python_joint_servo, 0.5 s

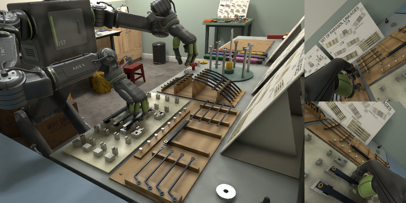R joints 63 31 -81 112 31 -86 78, 478 -69 30, 0 0 -100, 100 0 0, 7, tips 15 36 124, 24 58 125, 6 58 125, -10 42 56, -22 41 51. L joints 70 38 -58 106 48 -93 55, 541 160 174, 0 0 -100, -100 -1 0, 14, tips 15 -32 124, 24 -61 125, 6 -61 125, -10 -40 66, -21 -39 59. Torso joints 367. Base. Camera 934 -618 420, -52 74 -43, 83 56 -6
right.servo_j([1.103, 0.545, -1.407, 1.956, 0.536, -1.499, 1.365])
right.gripper.move(0.007)
right.move_thumb(0.015, 0.036, 0.124)
right.move_index(0.024, 0.058, 0.125)
right.move_middle(0.006, 0.058, 0.125)
right.move_ring(-0.010, 0.042, 0.056)
right.move_little(-0.022, 0.041, 0.051)
left.servo_j([1.223, 0.669, -1.005, 1.855, 0.830, -1.618, 0.951])
left.gripper.move(0.014)
left.move_thumb(0.015, -0.032, 0.124)
left.move_index(0.024, -0.061, 0.125)
left.move_middle(0.006, -0.061, 0.125)
left.move_ring(-0.010, -0.040, 0.066)
left.move_little(-0.021, -0.039, 0.059)
torso.move(0.367)
base.move(0.000, 0.000, 0.000)

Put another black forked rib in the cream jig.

right.servo_j([1.093, 0.536, -1.412, 1.943, 0.523, -1.491, 1.368])
right.gripper.move(0.000)
right.move_thumb(0.016, 0.049, 0.120)
right.move_index(0.022, 0.050, 0.123)
right.move_middle(0.006, 0.052, 0.123)
right.move_ring(-0.010, 0.042, 0.057)
right.move_little(-0.021, 0.041, 0.051)
left.servo_j([1.223, 0.669, -1.005, 1.853, 0.830, -1.617, 0.950])
left.move_index(0.024, -0.061, 0.126)
left.move_middle(0.006, -0.061, 0.126)
left.move_ring(-0.010, -0.040, 0.067)
left.move_little(-0.021, -0.039, 0.060)
